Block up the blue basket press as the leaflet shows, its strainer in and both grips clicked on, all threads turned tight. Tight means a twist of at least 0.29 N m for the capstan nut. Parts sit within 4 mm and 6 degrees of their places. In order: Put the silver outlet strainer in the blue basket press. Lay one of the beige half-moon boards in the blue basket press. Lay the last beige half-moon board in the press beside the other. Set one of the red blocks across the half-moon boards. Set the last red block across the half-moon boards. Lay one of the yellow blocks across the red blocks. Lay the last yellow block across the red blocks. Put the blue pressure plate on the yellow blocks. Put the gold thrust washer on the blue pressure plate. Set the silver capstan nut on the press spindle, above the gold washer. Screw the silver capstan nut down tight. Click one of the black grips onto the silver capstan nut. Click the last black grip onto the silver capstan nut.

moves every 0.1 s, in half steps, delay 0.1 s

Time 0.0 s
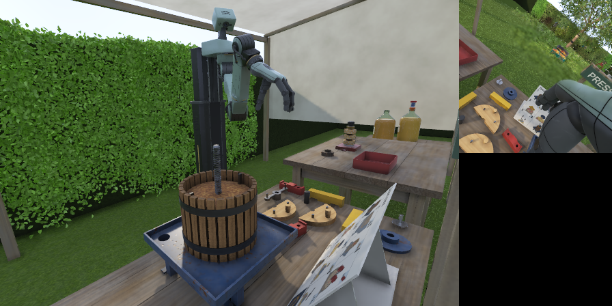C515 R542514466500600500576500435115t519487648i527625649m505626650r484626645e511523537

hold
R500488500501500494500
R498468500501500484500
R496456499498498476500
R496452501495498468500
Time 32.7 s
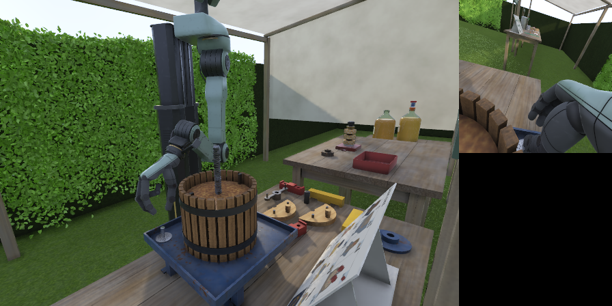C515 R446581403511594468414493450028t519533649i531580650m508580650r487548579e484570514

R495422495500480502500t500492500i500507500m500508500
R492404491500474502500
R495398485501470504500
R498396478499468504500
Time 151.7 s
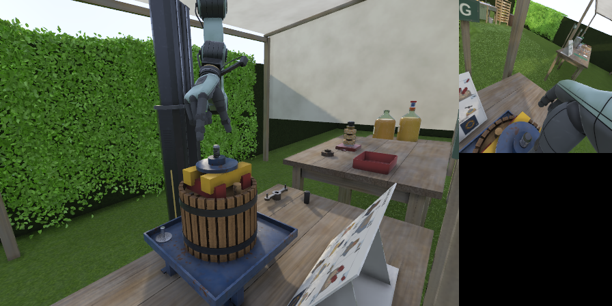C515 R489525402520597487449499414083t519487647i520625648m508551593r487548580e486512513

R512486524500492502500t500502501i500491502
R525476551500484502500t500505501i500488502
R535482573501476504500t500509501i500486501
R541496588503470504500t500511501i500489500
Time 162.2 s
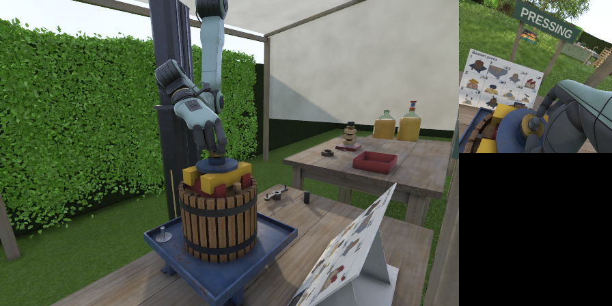C515 R489541401520598508548497412023t521527629i523584630m508554576r487552567e480510500

R502512500
hold
hold
Rt501507498i501494498
Rt500501500i500499500
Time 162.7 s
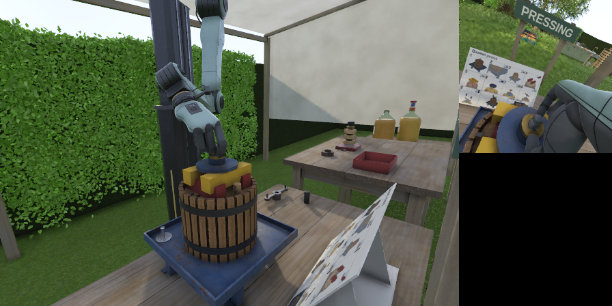C515 R489543401520598507548497413023t522527629i523584630m508554576r487552567e480510501

Rt500499500i500501500
hold
Rt500498500i500502500
Rt500498500i500502500
Rt499495501i499505500
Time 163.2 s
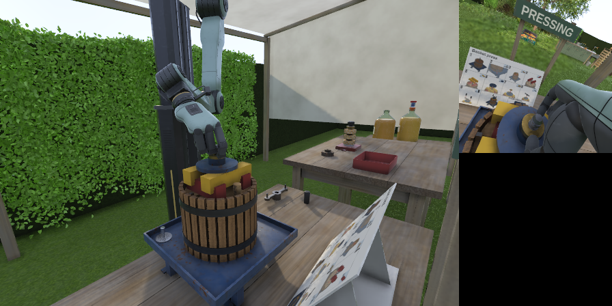C515 R489544401520598507548497412024t522526629i523585630m508554576r487552567e481510501

Rt499495501
Rt499495501
Rt501500499m500499506r500498505
R498488500t501502499m500498509r500497508
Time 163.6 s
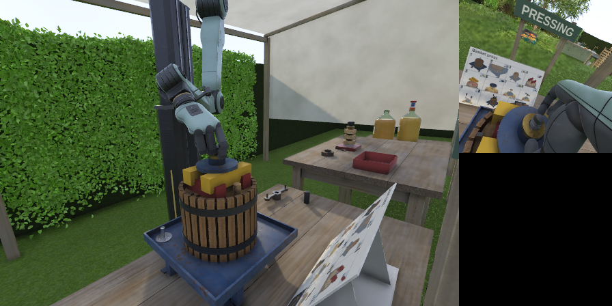C515 R489544401519598508548497412032t521520630i522590630m508554576r487552567e481510501

R500466500m500498509r500498509
R500446500m500500507r500499507
R500436500m500501505
R500440500r500500503
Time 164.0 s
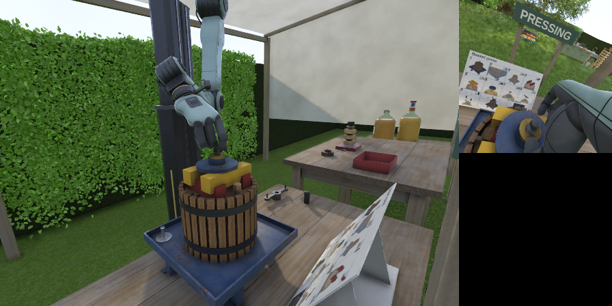C515 R489538401519598507548497412030t522522629i522590630m508552586r487549577e480510500

R500452500
R500470500m500500501r500500501
hold
hold
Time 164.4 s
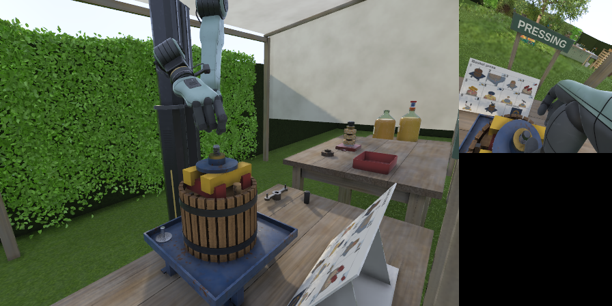C515 R489527401519598507548497412030t522522629i522590630m508553589r487549580e479509496

hold
Rt500500501i500501502m500500501
Rt501495509i500509511m499501513
Rt502483518i502522519m498515539
Rt501471517i506529515m499551555
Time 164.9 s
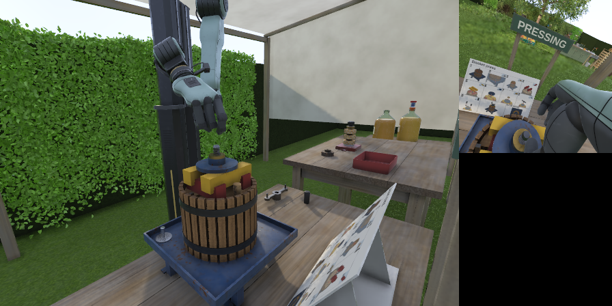C515 R489527401519598507548497412031t522522630i522591632m508552590r487549580e479509496

Rt498473509i508523507m501567544
Ri507511501m502554520
Rt497492499i504504500m502529502
hold
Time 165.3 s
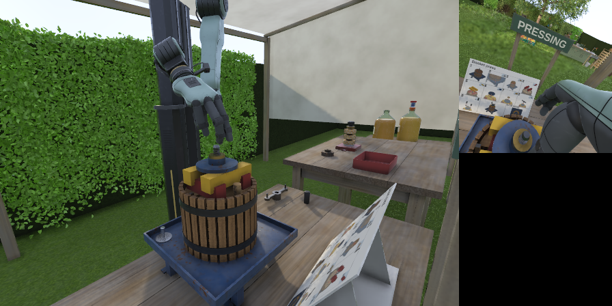C515 R489527401519598508548497412105t522492648i528623649m507608650r487549580e479509496

hold
hold
R526508512499498504500t500502501i500496501m500497500
R553518526497498507500t500506501i500492500m500493500
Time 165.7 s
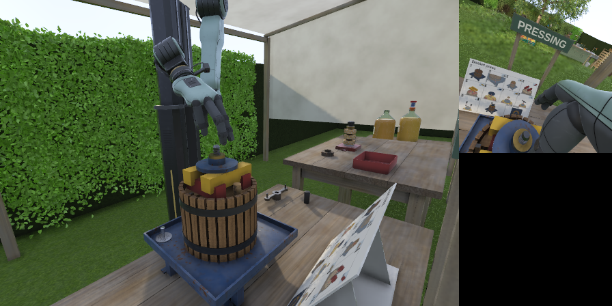C515 R489527401519598507548497412115t519487647i531625649m508626650r487549580e479509496

R573530536498498511500t500509501i500490500m500490500
R585538545496496513500t500511501i500490500m500489501
R587540548496496515500t500509500i500491500m500489500
R586540551497498517500t500506500i500490500m500489500
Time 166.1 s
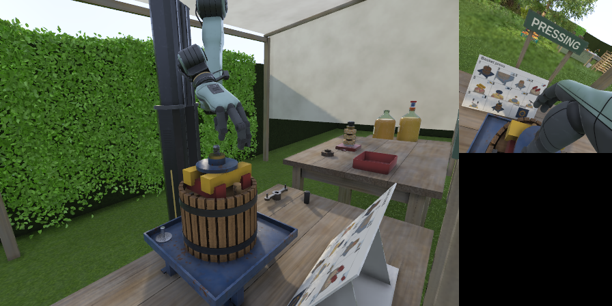C515 R503533408512599506550499414101t519495648i531614650m508615650r487549580e484511507

R581540549497496517500t500504499i500490500m500490500
R577538550497496517500t500503498i500495500m500495500
R571536551497496517500t500506499i500496500m500495500
R567536552497496517500t500508500
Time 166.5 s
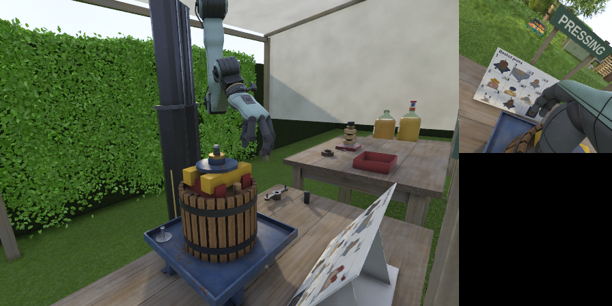C515 R521542419497600504552505415080t519503649i531602650m508603650r487549580e485512519

R565536550497496517500t500504501i500496500m500496500
R563536550497496517500t501521499i499488499m500488498r500500497
R560534553496494515500t500502500i501500500m500499500r500499500
R558536557494494515500t500501499i500501500m500501500r500500501
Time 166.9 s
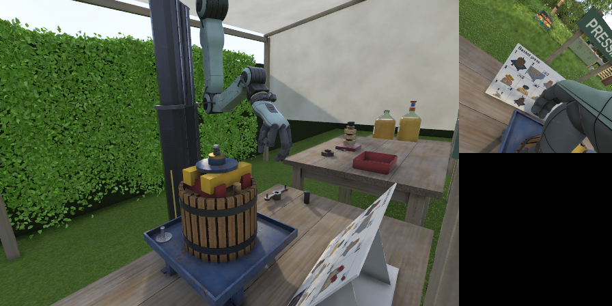C515 R535550430483599501553510416064t520513649i530596650m508597649r487549579e483512525

R557538559492494515500t499493500i501506500m500506501
R555538562492492513500t500497500
R551538564494492511500i500502500
R550542569494492511500m500501500
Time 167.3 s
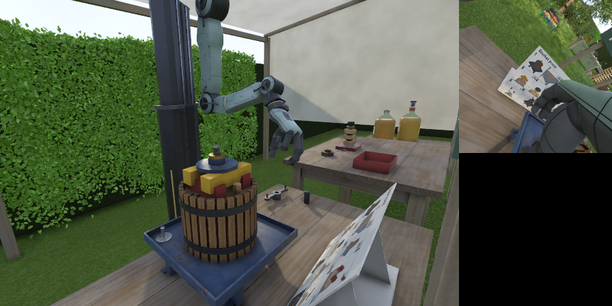C515 R547558443471596494556512418066t519514649i531599650m508599650r487548580e479512525

R547546573493492509500
R544548580493494505500
R538548583494494501500
R533550586495494497500
